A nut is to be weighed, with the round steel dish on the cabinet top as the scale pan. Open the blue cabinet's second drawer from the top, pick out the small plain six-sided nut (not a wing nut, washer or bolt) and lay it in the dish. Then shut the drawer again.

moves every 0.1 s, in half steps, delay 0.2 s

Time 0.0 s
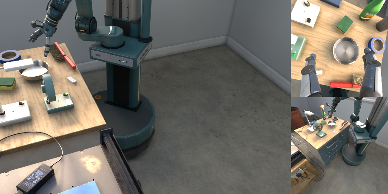C538 R382696583452584477433482572106t500437622i510562623m490562623e426641651

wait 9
R504500501t500501500i500499500m500499500
R526506504500494500500t500509500i500491500m500491500
R553512506502486500500t500512500i500488500m500488500
R576518511504480499500t500511500i500489500m500489500
R591522512504476499500t500508499i500490499m500490499
R602524514504474499500t500507500i500490497m500490497
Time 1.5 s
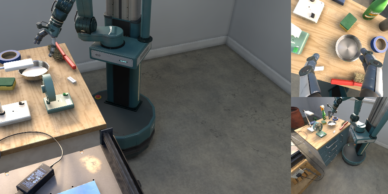C538 R392698585454585474427481566089t500448623i510551624m490551624e428641656

R606524515504472499500t500506500i500489494m500489494
R608526514506472499500t500506498i500487488m500487488e501496514
R608526514506472499500t500507495i500488488m500488488
R619530518505470497500t500507492i500489491m500489491
R616528515505470497500t500509490i500491496m500491496
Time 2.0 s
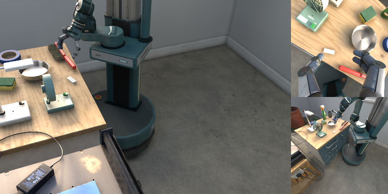C538 R419705588460585466414478545060t500458621i510532613m490532613e427641661

R607526511505472497500t500511490i500497499m500497499
R605528511506472499500t500509493i500497500m500497500
R598538506507474503500t500507496
R585548497510476506500t500505499
R568564484511478514500t500496504i500498499m500498499
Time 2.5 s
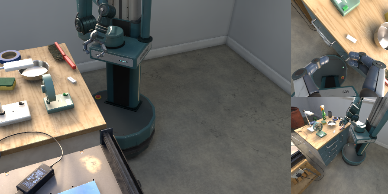C538 R448713592469587461405476521039t500472608i510525609m490525609e430641652

R553578473513480522500t500502500i500499500m500499500
R541590466514482526500
R532596460514484527500
R528600459515484529500t500502499
R528600459515484529500
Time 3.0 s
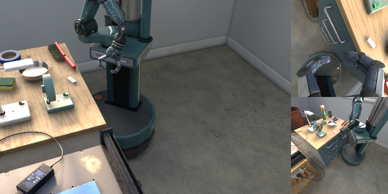C538 R462734584458584466411455500035t500474608i510523609m490523609e451648630

R521598458513486530500e584586428
R515598458512486526500
R500598457509488523500
R490596455508490519500
R479594453507490515500
